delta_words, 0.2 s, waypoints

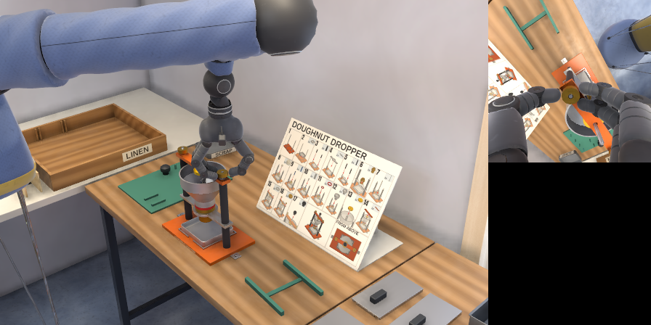R -83 793 1386, -1 100 0, -100 -1 -1, 28, tips 0 -26 159, 15 24 160, -15 24 160. Base. Camera 1036, -2 48 88, 100 3 0

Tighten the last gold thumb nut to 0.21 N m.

R up 1 ccw 25t500500500i500500500m500500499 B500500500
